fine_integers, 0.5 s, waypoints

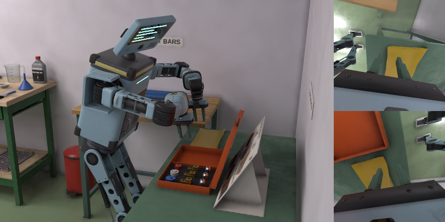R 373 -4 945, 18 5 -98, -98 5 -17, 39. L 391 267 947, 17 -6 -98, 98 -6 17, 39. Base. Camera 867 -1911 1739, -28 91 -32, 95 30 0
37302,-408,94477,-20524,21535,-1273,3894,39062,26654,94656,21776,20311,1191,3855,0,0,0

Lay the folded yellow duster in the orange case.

35453,5478,95118,-12883,27127,-254,5191,48506,20913,95518,27443,12654,-1207,5152,-2,-5,0
